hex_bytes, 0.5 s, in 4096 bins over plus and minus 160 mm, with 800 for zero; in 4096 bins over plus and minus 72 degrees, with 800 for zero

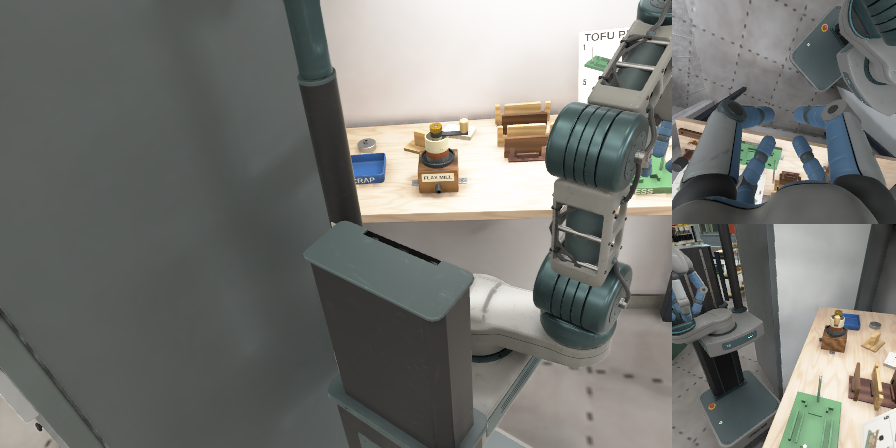R 437 590 812, 0 100 0, -75 0 66, 42, tips 0 -30 157, 31 0 158, 0 31 158, -30 0 158. Base. Camera 891, -10 62 78, 99 17 0

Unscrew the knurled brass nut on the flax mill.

800800800800800800BCD800800800800800800800800800800800800E888F19E1
